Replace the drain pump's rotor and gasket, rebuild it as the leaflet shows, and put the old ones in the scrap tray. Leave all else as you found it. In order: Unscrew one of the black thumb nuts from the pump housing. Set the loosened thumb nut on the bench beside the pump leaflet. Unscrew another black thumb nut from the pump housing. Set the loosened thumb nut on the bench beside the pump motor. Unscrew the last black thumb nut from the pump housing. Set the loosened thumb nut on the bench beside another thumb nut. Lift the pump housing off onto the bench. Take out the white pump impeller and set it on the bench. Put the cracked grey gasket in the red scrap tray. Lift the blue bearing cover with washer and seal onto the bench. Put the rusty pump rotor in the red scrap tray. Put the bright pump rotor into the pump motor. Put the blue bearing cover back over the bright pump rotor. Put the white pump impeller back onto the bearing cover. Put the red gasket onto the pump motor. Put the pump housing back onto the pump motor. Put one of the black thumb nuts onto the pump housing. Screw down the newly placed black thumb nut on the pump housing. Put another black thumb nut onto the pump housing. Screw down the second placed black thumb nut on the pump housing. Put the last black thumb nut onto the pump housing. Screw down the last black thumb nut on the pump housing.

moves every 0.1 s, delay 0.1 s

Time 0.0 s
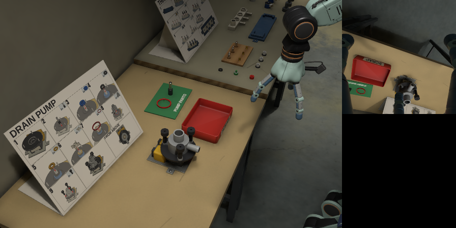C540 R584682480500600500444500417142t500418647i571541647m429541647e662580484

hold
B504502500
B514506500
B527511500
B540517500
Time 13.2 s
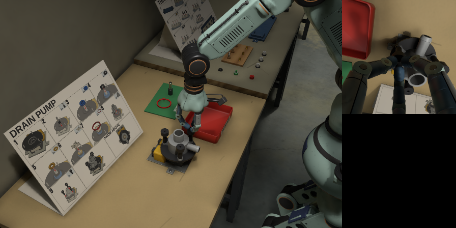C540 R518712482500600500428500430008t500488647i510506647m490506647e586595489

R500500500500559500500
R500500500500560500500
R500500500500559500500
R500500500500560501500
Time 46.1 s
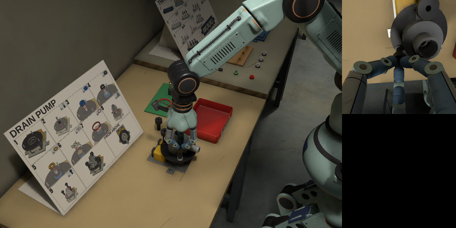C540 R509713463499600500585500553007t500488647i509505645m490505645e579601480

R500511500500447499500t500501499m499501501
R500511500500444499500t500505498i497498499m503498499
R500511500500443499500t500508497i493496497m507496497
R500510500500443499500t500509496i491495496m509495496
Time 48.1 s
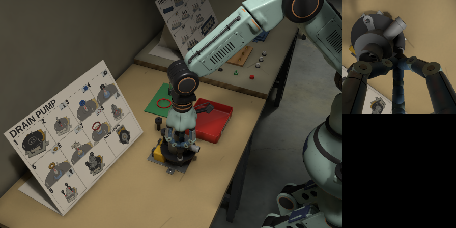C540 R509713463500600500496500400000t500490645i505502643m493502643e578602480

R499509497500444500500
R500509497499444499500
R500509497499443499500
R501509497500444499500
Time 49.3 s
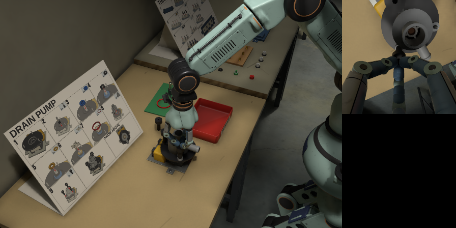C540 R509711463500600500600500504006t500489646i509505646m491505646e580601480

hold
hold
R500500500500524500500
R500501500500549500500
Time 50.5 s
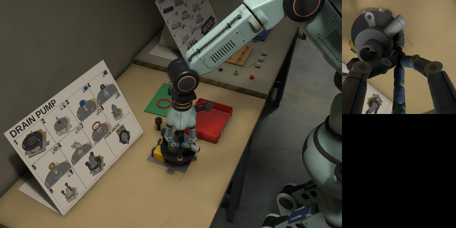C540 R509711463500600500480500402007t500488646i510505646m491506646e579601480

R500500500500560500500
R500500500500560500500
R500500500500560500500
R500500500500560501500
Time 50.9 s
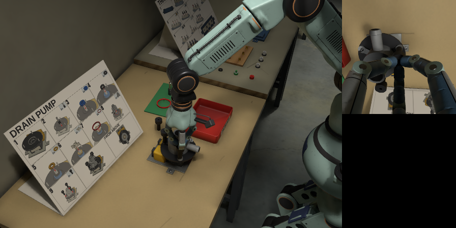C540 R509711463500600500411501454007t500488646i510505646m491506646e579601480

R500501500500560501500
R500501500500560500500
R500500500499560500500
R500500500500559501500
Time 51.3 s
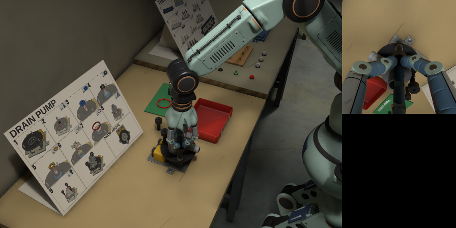C540 R509712463500600500409500542007t500488646i510505646m490506646e579601480

R500500500500559500500
R500500499500560500500
R500500500500561501500
R500500500500560501500
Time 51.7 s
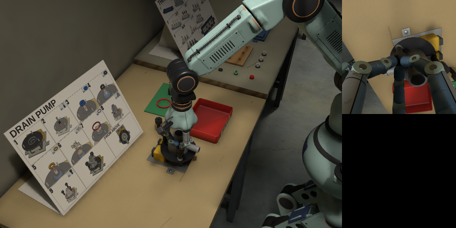C540 R509712463500600500475500597007t500488646i510505646m490506646e579601480

R500500500500560500500
R500500500500560500500
R500500500500560500500
R500501500500555500500
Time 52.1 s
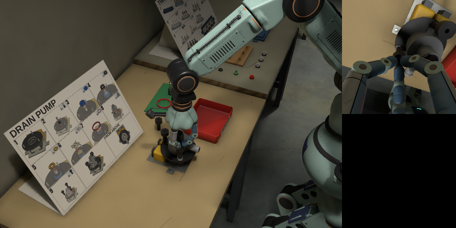C540 R509712463500600500561500579007t500488646i510505646m490506646e579601480

R500508500500535500500
R500513500500509500500
R501511500500477500500m499500501
R500511500500452500500t500501500i500501501
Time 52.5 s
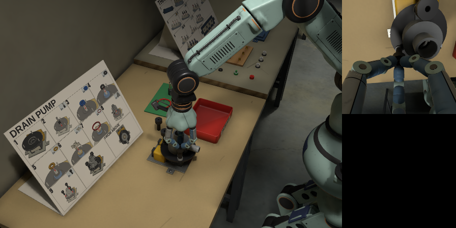C540 R509713463500600500585500553007t500487647i510505645m491505645e578601480

R500511499500441499500m498502502
R500511499501439499500i501502502
R500511500500439499500
R500511500500438499500t500501500
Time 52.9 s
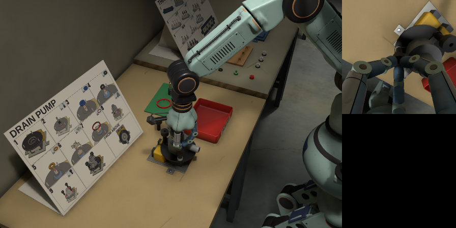C540 R509713463500600500517500599007t500488647i509505645m491505645e579601480

R500511500500439499500i501502503m498502503
R501511500500440499500i502502503
R501511500500439499500m498503503
R501511500500438499500i503502503
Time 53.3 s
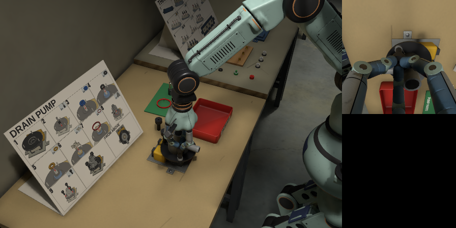C540 R509712463499600500433500575006t500488647i509505646m490504646e579601480

R500511500500439499500t500502500m498504503
R500511500501439499500
R500511500501438499500t500502499i504503503m497505503
R500512500501438499500t500502499m497505503
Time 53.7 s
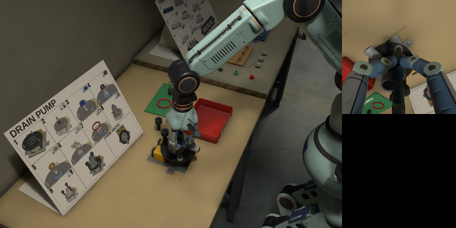C540 R509712462499600500400499494006t500488647i509505646m490504646e579601480

R500512500500440498500
R500511500500439498500i505504503m497506503
R500512500501438499500
R500512500501439499500t500503498m496507503
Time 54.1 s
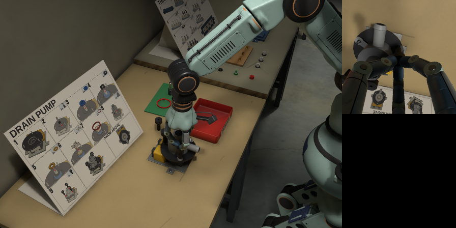C540 R509712463500600500442499418006t500488647i509505646m491504646e579601480

R500511500501439499500i505504504
R499511500501439499500m496507504
R499511499501439499500i506504504
R500511499501439499500m495507504
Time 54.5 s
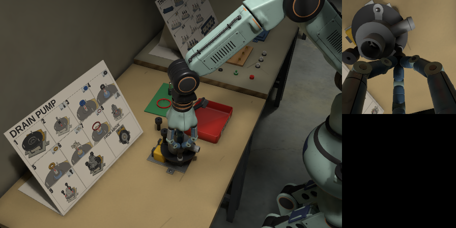C540 R509712463500600500527500404006t500488646i509506646m491505646e579601480

R500512499500438499500i506504504
R500512499500438499500m494508504
R501512499501439500500
R501510499501444500500i506504504
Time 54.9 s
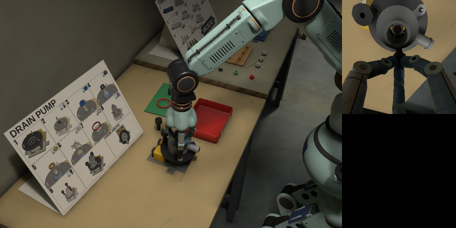C540 R508712463500600500592500462006t500489646i509506646m491505646e578601480

R501504499500463499500t500500501
R501498500t500499501i507504504m493508504
R501497500500497500500t500498501
Rm496503501
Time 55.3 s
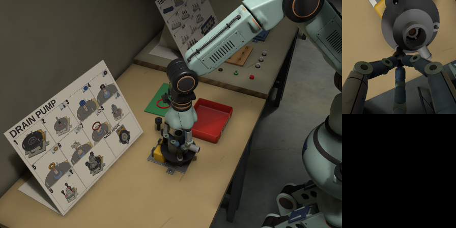C540 R509711463500600500600500503013t500490646i514509649m487511649e579601480

Ri497498498m503496498
Ri495497497m504494497
R500500500500504500500i495497497m504494497
R500500500500524500500i497498498
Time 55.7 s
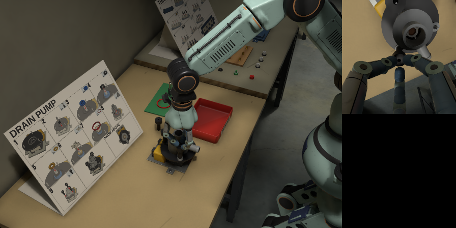C540 R509711463500600500600500503011t500488647i512508648m488508648e579601480

R500500500500547500500
R500500500500558500500
R500501500500559500500
R500501500500559500500
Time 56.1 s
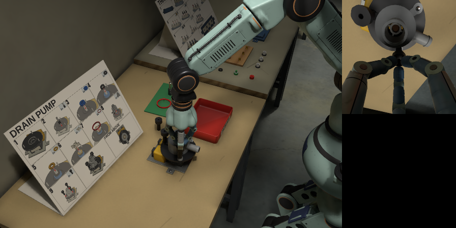C540 R509711463500600500579500439008t500488647i510506647m489506646e579601480

R500500500500560500500
R500500500500560500500
R500500500500560500500
R500501500500560500500
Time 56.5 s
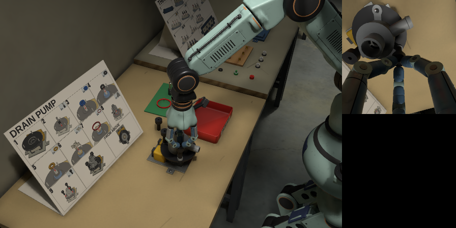C540 R509711463500600500491500400008t500488647i510506647m489506646e579601480

R500501500500560500500
R500500500500560500500
R500500500500560500500
R500500500500560500500
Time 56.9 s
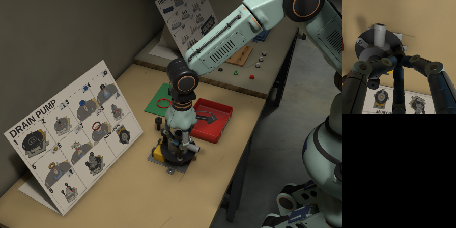C540 R509711463500600500423500436008t500488647i510506647m489506646e579601480

R500500500500559501500
R500500500500559501500
R500500500500560500500
R500501500500560500500
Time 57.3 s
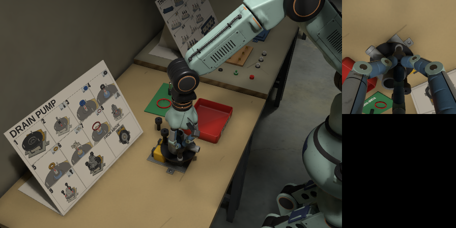C540 R509711463500600500402500520008t500488647i510506647m489506646e579601480

R500501500500560500500
R500500500500559500500
R500500500500559501500
R500500500500560501500
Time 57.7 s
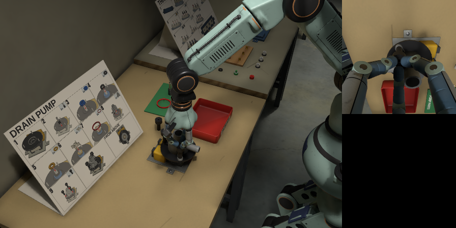C540 R509711463501600500454500589008t500488647i510506647m489506646e579601480

R500500500500560500500
R500500500500560500500
R500501500500560501500
R500500500500559501500
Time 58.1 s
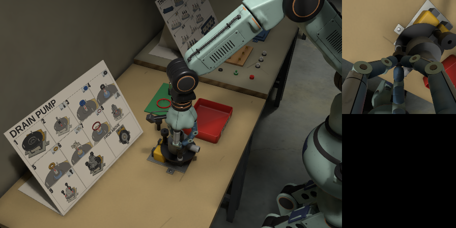C540 R509711463500600500541500591008t500488647i510506647m489506646e579601480

R500501500500556500500
R500507500500535500500
R500513500500509500500
R501511500500477500500
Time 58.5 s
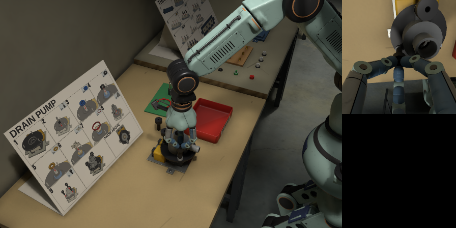C540 R509712463500600500587500549008t500488647i510506646m490506646e579601480

R500511499500452499500
R500511499501442499500m501502502
R500511499500439499500t500501500i501500502
R500511500500438499500
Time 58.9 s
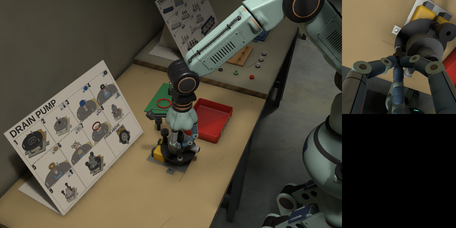C540 R509712463500600500538500592008t500488647i510506645m490505645e579601480

R500511500500439499500
R500511499500438499500i501501502
R500511499500439499500t500502499m500503502
R500511500500439499500
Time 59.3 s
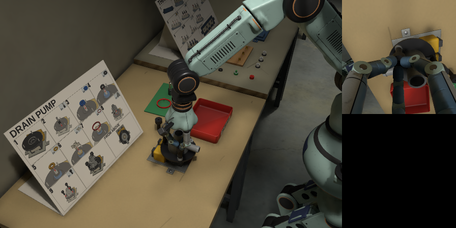C540 R509712463500600500451500587008t500488647i510506646m490504646e579601480

R500511500500439499500i501501502
R500511500500438499500m501504502
R500511500500438499500m501504503
R500511500500438499500t500503499i502502503m501505503
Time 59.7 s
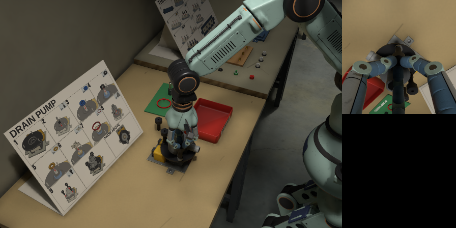C540 R509712463499600500401499516007t500487647i510505646m490504646e579601480

R500511500501439499500m500505503
R500512499501439498500m500506503
R500512499501439498500m499506502
R501512500501439499500t500504498m499507502
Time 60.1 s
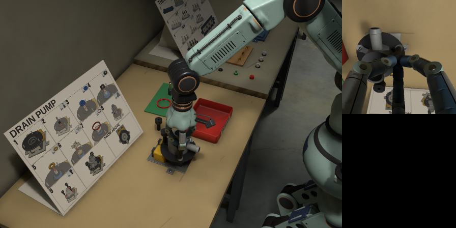C540 R508712463499600500425499433007t500487647i510505647m491504647e579601480

R501512500501439499500
R500512500501439498500i502503502m499507502
R500512500501439498500m499507502
R500512500501439499500t500504498m499508502
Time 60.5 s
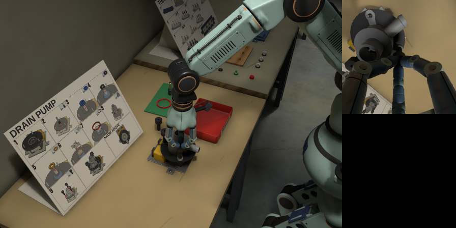C540 R509712463500600500506500400007t500488647i510506647m490505647e579601480

R500512499501438499500
R500512499501438499500t500501500
R500512500500439499500t500498501
R501512500500439500500t500497501m498508502
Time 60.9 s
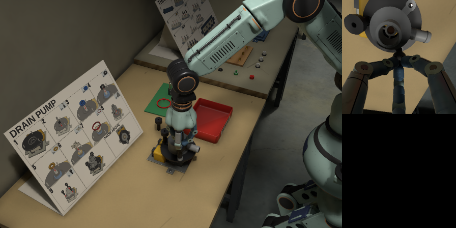C540 R509712463500600500582500442005t500491646i510506646m491505646e579601480

R501511500500443500500
R501504499501463499500
R501498499
R500497500500497500500i503502502
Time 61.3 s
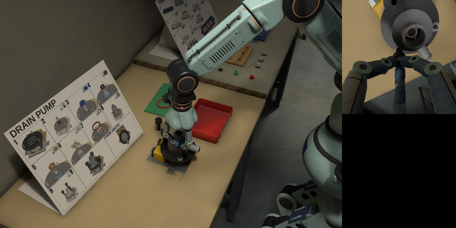C540 R509712463501600500600499503009t500488646i510506647m491509647e579601480

Ri501500500m498500501
R500499500i499499499m500495499
Rm501494498
Ri499499499
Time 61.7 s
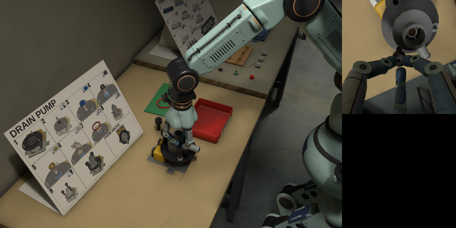C540 R509711463500600500600500504011t500488646i511507648m488509648e579601480

hold
R500500500500513500500
R500501500500537500500
R500501500500554500500m500499500
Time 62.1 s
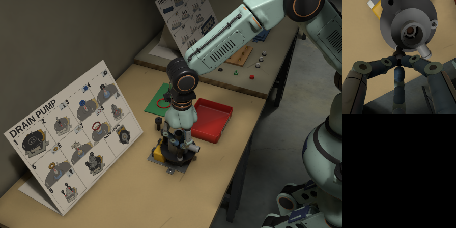C540 R509711463500600500599500489008t500488646i510506647m490507646e579601480

R500500500500559500500
R500500500500559500500
R500500500500560501500
R500501500500560500500
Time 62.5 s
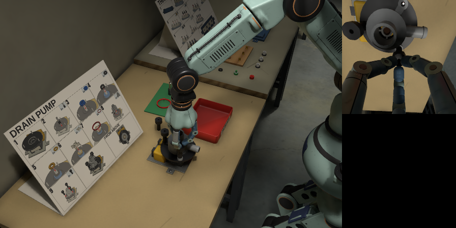C540 R509711463500600500556500417008t500488646i510506647m489506646e579601480

R500500500500560500500
R500500500500560500500
R500500500500560500500
R500501500500560500500
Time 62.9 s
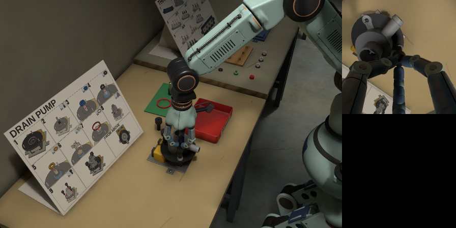C540 R509711463500600500469500405008t500488646i510506647m490506646e579601480

R500501500500560500500
R500500500500560500500
R500500500500559501500
R500500500500559501500
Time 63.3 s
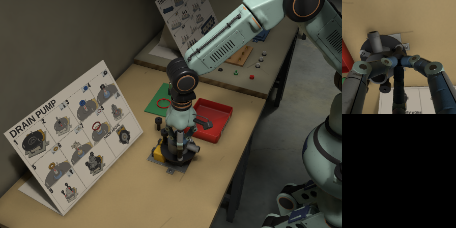C540 R509711463500600500406500465008t500488646i510506647m490506646e579601480

R501500500500559500500
R500500500499560500500
R500501500500560500500
R500500500500560500500
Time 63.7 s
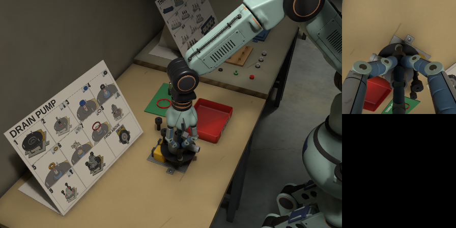C540 R509711463500600500414500551008t500488646i510506647m490506646e579601480

R500500500500559501500
R500500500500560501500
R500500500500560500500
R500500500500560500500
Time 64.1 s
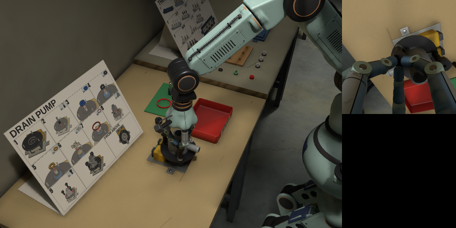C540 R509711463500600500486500599008t500488646i510506647m490506646e579601480

R500501500500560500500
R500500500500559501500
R500500500500559501500
R500504500500546500500
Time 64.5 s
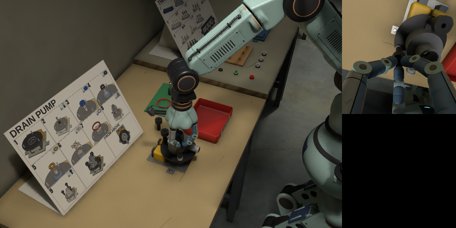C540 R509711463500600500569500572008t500488646i510506647m490506646e579601480

R500511500500522500500
R500512500500493500500
R501511499500463499500
R500511499500445499500t500500501
